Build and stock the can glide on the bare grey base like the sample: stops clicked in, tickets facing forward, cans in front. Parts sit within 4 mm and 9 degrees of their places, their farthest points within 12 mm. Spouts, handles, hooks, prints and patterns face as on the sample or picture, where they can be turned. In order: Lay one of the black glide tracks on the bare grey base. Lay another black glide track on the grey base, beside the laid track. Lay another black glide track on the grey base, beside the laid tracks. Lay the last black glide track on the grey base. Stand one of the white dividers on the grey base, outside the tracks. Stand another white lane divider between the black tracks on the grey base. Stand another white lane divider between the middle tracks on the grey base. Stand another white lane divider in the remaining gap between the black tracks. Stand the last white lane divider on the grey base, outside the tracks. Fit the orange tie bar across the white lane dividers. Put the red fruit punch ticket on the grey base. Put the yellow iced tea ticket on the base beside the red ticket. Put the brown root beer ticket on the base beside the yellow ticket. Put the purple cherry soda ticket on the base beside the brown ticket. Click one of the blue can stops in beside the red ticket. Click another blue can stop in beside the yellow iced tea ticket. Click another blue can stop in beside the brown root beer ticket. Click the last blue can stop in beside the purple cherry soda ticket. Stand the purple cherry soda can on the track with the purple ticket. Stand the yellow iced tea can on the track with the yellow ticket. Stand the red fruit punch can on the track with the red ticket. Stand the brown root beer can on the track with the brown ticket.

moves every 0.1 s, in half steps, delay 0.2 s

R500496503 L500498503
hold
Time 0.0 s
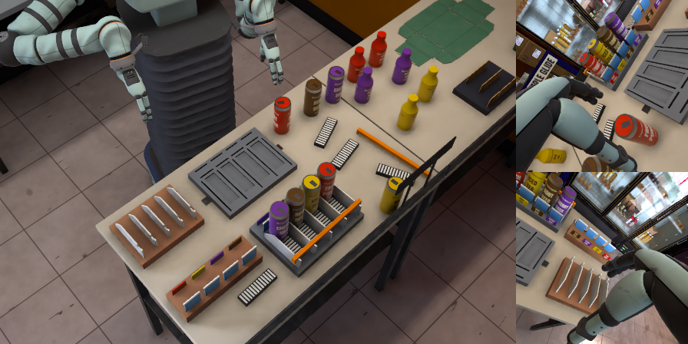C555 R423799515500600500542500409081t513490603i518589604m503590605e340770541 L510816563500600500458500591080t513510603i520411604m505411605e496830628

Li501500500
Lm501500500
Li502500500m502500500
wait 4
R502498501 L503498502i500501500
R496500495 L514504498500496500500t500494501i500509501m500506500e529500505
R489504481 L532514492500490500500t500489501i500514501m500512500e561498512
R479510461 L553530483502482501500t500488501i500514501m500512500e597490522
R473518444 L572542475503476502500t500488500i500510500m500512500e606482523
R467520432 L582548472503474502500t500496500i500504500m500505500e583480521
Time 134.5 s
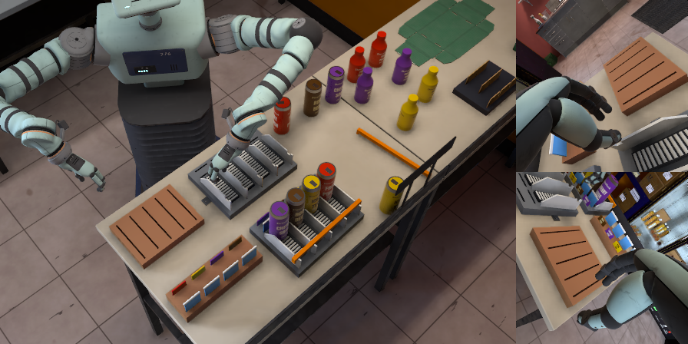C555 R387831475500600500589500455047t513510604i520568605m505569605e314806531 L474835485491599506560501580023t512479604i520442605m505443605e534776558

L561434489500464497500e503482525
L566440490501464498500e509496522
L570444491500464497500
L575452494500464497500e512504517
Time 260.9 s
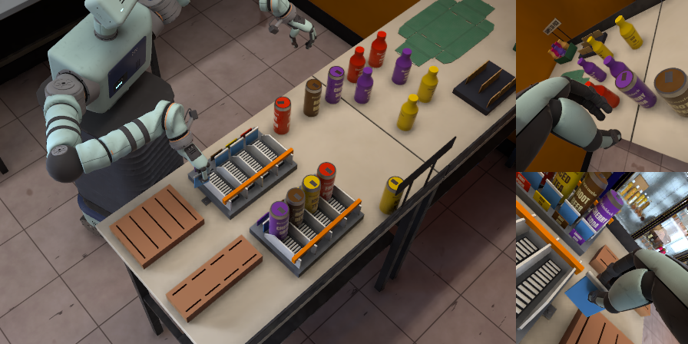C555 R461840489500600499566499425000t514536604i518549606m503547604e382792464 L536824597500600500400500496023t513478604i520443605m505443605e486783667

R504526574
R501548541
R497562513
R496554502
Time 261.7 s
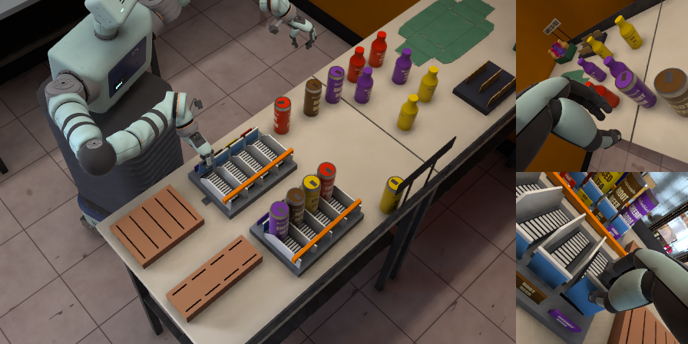C555 R462855508499600500566500424000t514536604i518549606m503547604e400794470 L537824597500600500400500496023t513478604i520443605m505443605e486783667

hold
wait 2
R497496498
R497498498
R497498498
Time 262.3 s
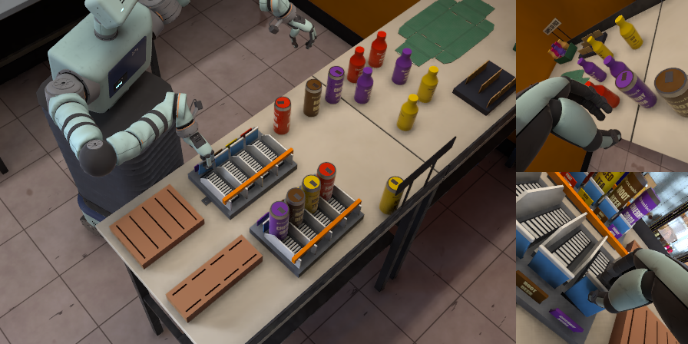C555 R462855508500600500566500424000t514536604i518549606m503547604e400795470 L537824597500600500400500496023t513478604i520443605m505443605e486783667

hold
hold
hold
R496498502500494497500
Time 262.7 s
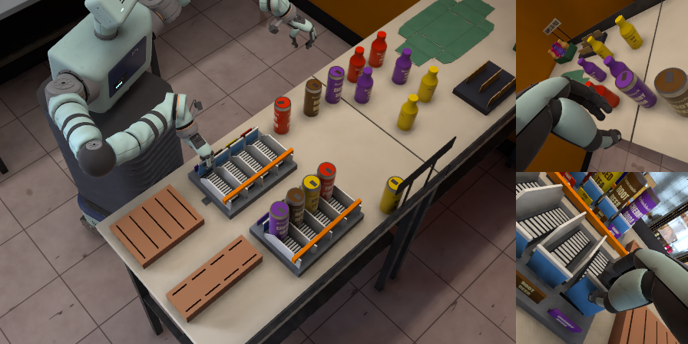C555 R462856508500600500566500424000t514536604i518549606m503547604e399795469 L537824597500600500400500496023t513478604i520443605m505443605e486783667

R493500502497488490500
R493500502497482485500
R493500502497480485500
R493502500497486488500
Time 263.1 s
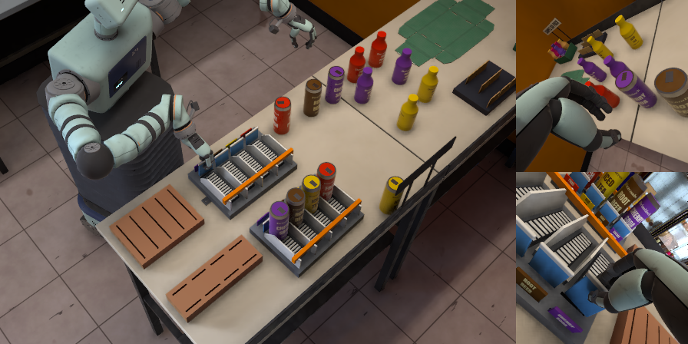C555 R461856508504600499570496429000t514536604i518549606m503547604e398796468 L537824597500600500400500496023t513478604i520443605m505443605e486783667

R494506501
R499506502501498498500
R499508502
R497506500
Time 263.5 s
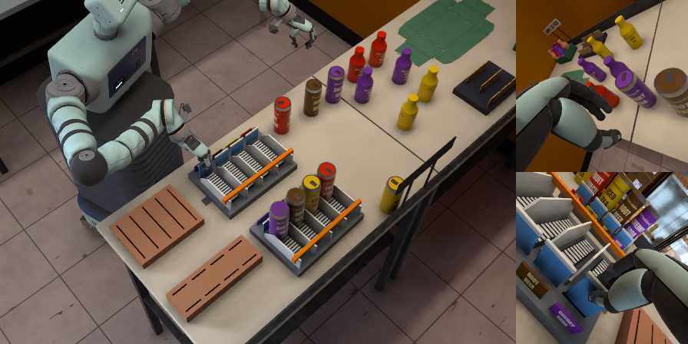C555 R461857508512599498575490435000t514536604i518549606m503547604e394800466 L536824597500600500400500496023t513478604i520443605m505443605e486783667

R497506500
R497506500
R497506500
R497506500
